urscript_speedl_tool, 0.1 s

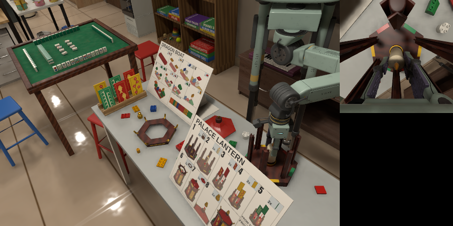R 304 776 653, 0 100 0, 14 0 99, 36. Base. Camera 891, -7 65 76, 99 11 0

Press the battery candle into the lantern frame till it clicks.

speedl(in_tool([0.000, 0.000, 0.020, 0.00, 0.00, 0.00]), a=5)
rq_move(252)
set_base([0.000, 0.000, 0.00])
